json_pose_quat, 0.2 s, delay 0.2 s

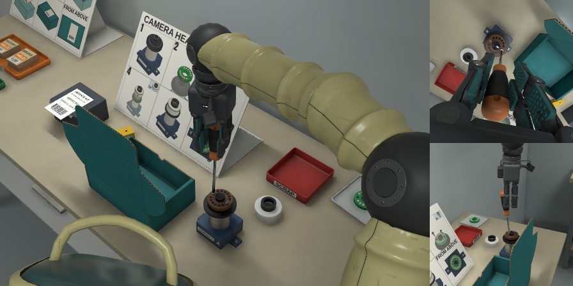R 604 221 1065, 1 -1 -100, -23 97 -1, 32. Camera -58 -207 1832, 60 39 -70, 54 -84 1
{"arm": {"position": [0.604, 0.221, 1.065], "rotation": [0.006, -0.116, 0.993, -0.006], "gripper": 0.032}}

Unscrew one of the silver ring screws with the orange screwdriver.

{"arm": {"position": [0.602, 0.222, 1.062], "rotation": [-0.003, -0.558, 0.830, -0.001], "gripper": 0.022}}
